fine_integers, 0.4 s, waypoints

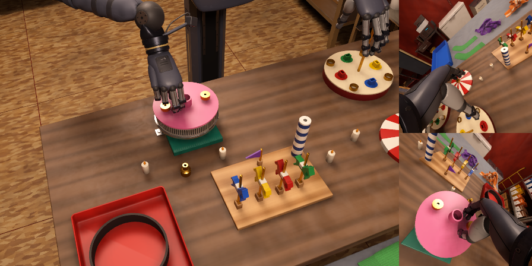R 508 -336 99, 0 0 -100, 100 -1 0, 31, tips 15 23 125, 24 69 125, 6 69 125, -10 40 66, -22 39 59. L 613 100 247, 0 0 -100, -100 0 0, 96, tips 15 12 123, 21 -106 124, 4 -106 125, -13 -107 122, -28 -104 102. Base. Camera 1234 -532 833, -61 22 -76, 36 93 -2
50848,-33614,9877,22288,22135,-45,3077,1479,2347,12453,2364,6930,12529,605,6917,12505,-1005,4042,6583,-2155,3947,5916,61332,9984,24748,22196,-22210,-23,9600,1509,1198,12309,2107,-10565,12424,399,-10619,12530,-1252,-10690,12154,-2812,-10438,10222,0,0,0

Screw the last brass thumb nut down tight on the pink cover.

50920,-39247,9857,22361,22154,-38,2863,1579,2446,12453,2370,6948,12534,690,6733,12434,-1011,4042,6513,-2131,3948,5928,61288,9865,24815,22199,-22211,-16,9600,1509,1198,12309,2107,-10565,12424,400,-10619,12530,-1252,-10690,12154,-2812,-10438,10222,32,0,41
